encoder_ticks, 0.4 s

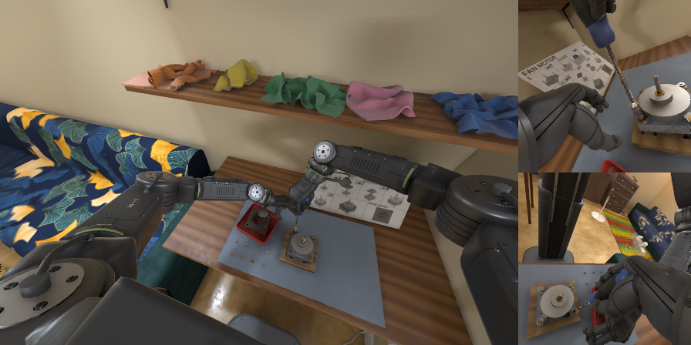R joints 88 13 -106 69 128 -77 -88, 475 -1 258, -3 -13 -99, -73 68 -7, 18, tips 12 22 104, 20 50 106, 4 56 105, -9 36 47, -18 35 43. L joints 60 35 -95 81 109 -19 -33, 517 39 127, -8 -32 -94, -58 78 -22, 49, tips 13 -8 104, 20 -70 106, 5 -70 105, -8 -34 55, -18 -33 50. Torso joints 841. Base. Camera 132 29 753, 66 23 -71, 33 -94 0
3046,2195,840,2837,3508,1177,1046,18,12,22,104,20,50,106,4,56,105,-9,36,47,-18,35,43,2727,2450,970,2970,3291,1829,1678,49,13,-8,104,20,-70,106,5,-70,105,-8,-34,55,-18,-33,50,841,0,0,2048

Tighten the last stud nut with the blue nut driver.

3051,2186,815,2828,3525,1191,1029,3,12,33,101,20,48,104,5,46,101,-8,36,47,-18,35,43,2726,2449,971,2968,3292,1828,1676,50,13,-9,105,20,-70,106,5,-70,105,-8,-34,55,-18,-33,50,841,0,0,2048
